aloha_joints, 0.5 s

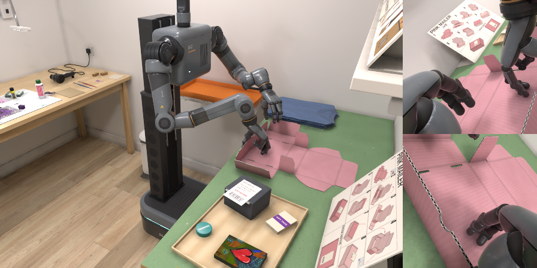R joints 8 14 -28 112 14 -88 9, 487 -102 30, -21 -10 -97, 87 43 -24, 72, tips 17 6 125, 28 97 125, 6 93 124, -13 41 63. L joints 11 41 -41 128 17 -56 27, 502 59 116, 22 -13 -97, -79 56 -25, 61, tips 17 -8 124, 27 -86 124, 6 -86 125, -13 -41 67. Torso joints 676. Base. Camera 904 -1203 741, -47 74 -49, 85 53 1
[0.200, 0.724, -0.714, 2.235, 0.298, -0.984, 0.469, 0.64, 0.017, -0.008, 0.124, 0.027, -0.086, 0.124, 0.006, -0.086, 0.125, -0.013, -0.041, 0.067, 0.147, 0.247, -0.490, 1.948, 0.244, -1.541, 0.161, 0.75, 0.017, 0.006, 0.125, 0.028, 0.097, 0.125, 0.006, 0.093, 0.124, -0.013, 0.041, 0.063, 0.676, 0.000, 0.000, 0.000]

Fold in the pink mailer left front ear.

[-0.190, 0.568, -0.701, 2.229, -0.377, -0.906, 0.810, 0.64, 0.017, -0.008, 0.123, 0.027, -0.086, 0.124, 0.006, -0.086, 0.124, -0.013, -0.041, 0.067, 0.157, 0.246, -0.499, 1.909, 0.253, -1.561, 0.160, 0.75, 0.017, 0.004, 0.124, 0.028, 0.092, 0.125, 0.006, 0.091, 0.124, -0.013, 0.042, 0.061, 0.675, 0.000, 0.000, 0.000]
